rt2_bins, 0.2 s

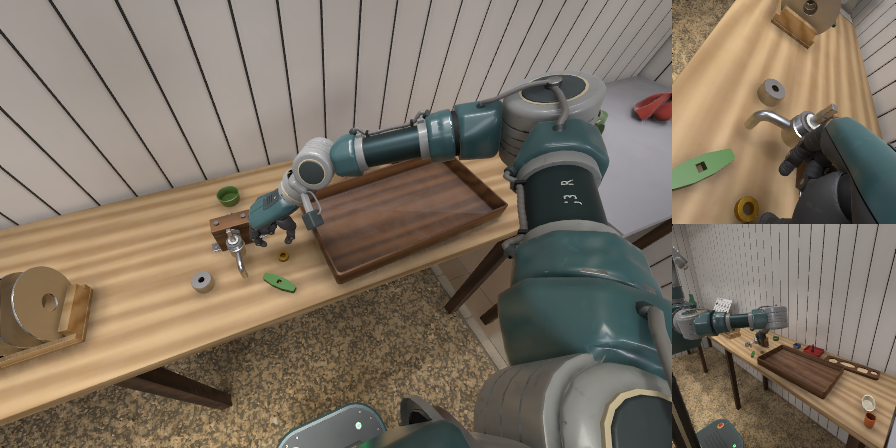R 491 -28 71, 1 0 -100, 22 98 0, 23, tips 15 20 124, 15 73 125, 6 43 74, -10 40 66, -22 39 59. Base. Head -21 52. Camera 124 -31 574, 57 -22 -79, -36 -93 0

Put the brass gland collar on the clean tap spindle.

0 126 124 120 128 129 154 194 128 128 128 128 128 128 128 128 128 128 128 128 128 128 128 128 128 128 128 128
